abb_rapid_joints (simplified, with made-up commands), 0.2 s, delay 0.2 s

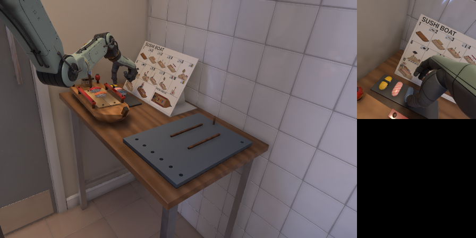R joints -59 24 77 -16 -63 46, 457 582 938, -4 24 -97, 94 34 4, 63, tips 20 15 149, 31 97 150, 8 98 150, -13 48 80. Torso joints 760. Base. Camera 230 -644 1372, 37 80 -46, 92 -37 10
MoveAbsJ [-59.2,24.3,77.3,-16.4,-63.2,46.0], v10, fine, tool0;
g_MoveTo 63.4;
Set_thumb [19.8,14.9,149.1];
Set_index [31.1,97.1,149.9];
Set_middle [8.5,97.8,150.0];
Set_ring [-13.3,48.2,79.6];
Set_torso [759.8];
Set_base [0.0,0.0,0.0];

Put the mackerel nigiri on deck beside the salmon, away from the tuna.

MoveAbsJ [-59.4,23.6,72.8,-17.5,-58.0,47.9], v100, fine, tool0;
g_MoveTo 63.3;
Set_thumb [19.8,15.7,149.1];
Set_index [31.1,96.6,149.9];
Set_middle [8.5,97.0,149.6];
Set_ring [-13.3,48.3,79.0];
Set_base [0.1,0.0,0.0];
